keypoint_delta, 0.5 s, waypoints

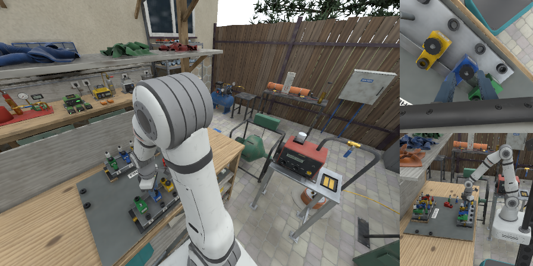R -218 592 362, 0 100 0, 4 0 -100, 38. Base. Camera 728, 0 58 81, 100 0 0

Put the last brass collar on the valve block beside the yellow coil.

R449469533451489578517510454 B500500500
